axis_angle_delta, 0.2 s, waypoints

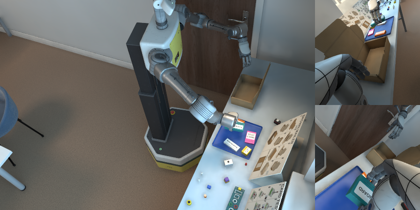R 504 -227 869, 10 -1 -99, -1 100 -1, 54, tips 13 17 134, 25 87 135, 7 86 135, -11 86 131. L 498 298 916, 0 0 -100, -49 87 0, 75, tips 11 -5 134, 25 -96 136, 7 -97 135, -11 -97 131. Base. Camera 620 -1324 2587, -29 54 -79, 94 29 -15

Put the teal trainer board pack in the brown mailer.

right position: -0.1 0.6 0.0; rotation: 0.34 0.92 -0.18 0.1; gripper: 3.9; thumb: 0.1 1.5 -0.2; index: -0.1 -0.7 0.0; middle: 0.0 -0.5 -0.1; ring: 0.0 -0.1 0.0
left position: 0.0 0.0 0.0; gripper: 7.5; thumb: 0.0 -0.1 0.0; index: 0.0 0.0 0.0; middle: 0.0 0.0 0.0; ring: 0.0 0.0 0.0
base: 0.0 0.0 0.0
